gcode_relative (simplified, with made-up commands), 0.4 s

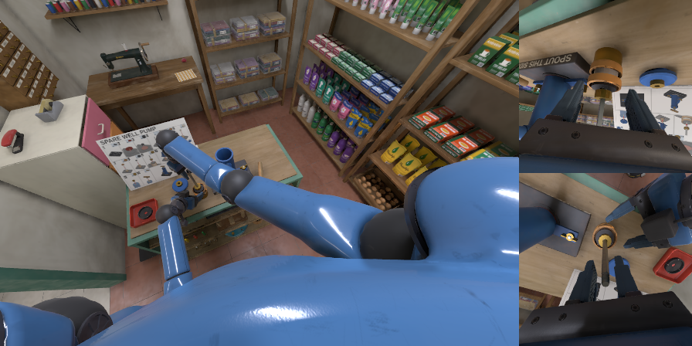R 578 195 231, 3 3 -100, -69 72 0, 30. L 531 212 115, 66 -24 -71, 35 94 0, 66. Base. Camera 98 -16 901, 51 -13 -85, -24 -97 0

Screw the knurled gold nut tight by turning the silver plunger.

T1 G91 G1 X-0.6 Y-0.7 Z1.0 A-1.3 B1.3 C-39.5 S29.9
